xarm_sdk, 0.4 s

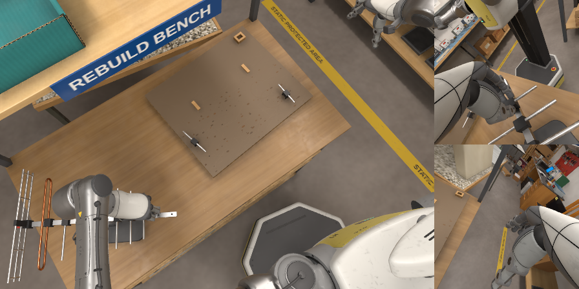R 632 -296 276, 0 0 -100, 100 0 0, 104, tips 9 -10 133, 25 112 135, 7 113 135, -11 113 131. L 390 514 170, 0 0 -100, 37 93 0, 12, tips 16 -37 134, 25 -66 136, 7 -65 136, -11 -46 60. Base. Camera 231 357 1098, 28 -12 -95, -39 -92 0
right.set_servo_cartesian([632.2, -296.4, 275.6, -179.9, 0.1, 90.0])
right.set_gripper_position(850)
right.move_thumb(8.8, -10.0, 133.1)
right.move_index(24.9, 112.2, 134.9)
right.move_middle(6.5, 112.7, 135.3)
right.move_ring(-11.4, 113.1, 131.3)
left.set_servo_cartesian([390.4, 513.5, 169.7, -179.9, -0.1, 158.4])
left.set_gripper_position(102)
left.move_thumb(16.3, -36.8, 134.0)
left.move_index(25.4, -65.6, 135.7)
left.move_middle(6.6, -65.1, 135.5)
left.move_ring(-10.7, -46.4, 59.9)
base.move(0.0, 0.0, 0.0)

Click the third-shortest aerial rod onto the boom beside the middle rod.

right.set_servo_cartesian([632.0, -296.6, 275.6, -179.9, 0.0, 90.0])
left.set_servo_cartesian([390.8, 512.4, 155.9, -179.9, 0.0, 158.4])
left.set_gripper_position(1)
left.move_thumb(15.3, -59.8, 125.5)
left.move_index(23.4, -53.4, 131.0)
left.move_middle(6.0, -53.3, 130.4)
left.move_ring(-10.6, -46.2, 60.1)
